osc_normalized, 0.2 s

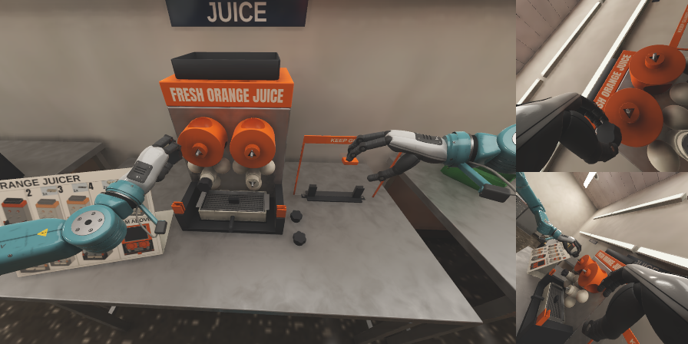R 505 -228 342, 26 51 -82, 37 73 58, 57, tips 16 11 124, 24 82 125, 6 83 125. L 540 254 329, 91 9 -40, -41 36 -84, 37, tips 15 -20 124, 24 -72 125, 7 -73 125. Base. Head 3 39. Camera 165 4 593, 77 4 -63, 5 -100 0

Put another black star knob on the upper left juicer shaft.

[0.000, 0.000, 0.000, 0.000, 0.000, 0.000, -0.19, 0.000, 0.000, 0.000, 0.000, 0.000, 0.000, 0.000, 0.000, 0.000, -0.076, -0.112, -0.029, -0.105, -0.200, -0.026, 0.53, 0.000, 0.000, 0.000, 0.000, 0.000, 0.000, 0.000, 0.000, 0.000, 0.000, 0.000, 0.000, 0.000, 0.000]
